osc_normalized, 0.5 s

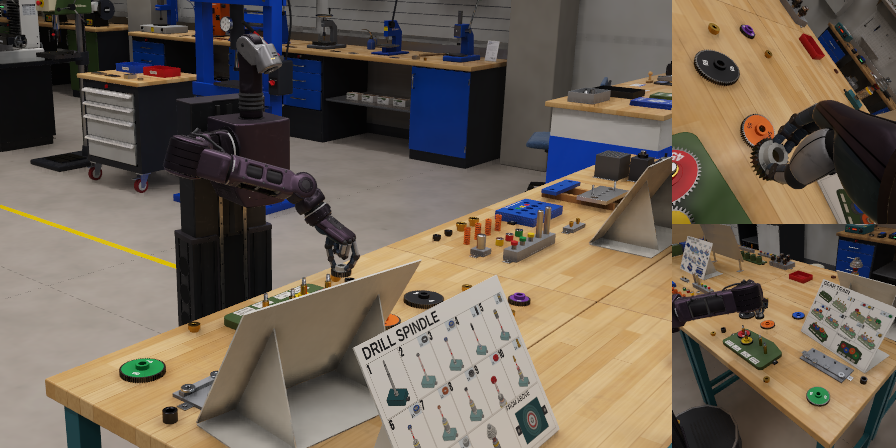R 493 -44 999, 0 0 -100, 79 61 0, 21, tips 12 22 104, 20 55 105, 4 55 105, -8 34 48, -18 34 44. Base. Camera 1990 -1217 1671, -76 59 -29, 61 79 2

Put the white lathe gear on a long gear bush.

[0.024, 0.005, -0.012, -0.001, 0.000, 0.000, 0.86, 0.000, 0.000, 0.000, 0.000, 0.000, 0.000, 0.000, 0.000, 0.000, 0.000, 0.000, 0.000, 0.000, 0.000, 0.000, -0.116, -0.007, -0.061]
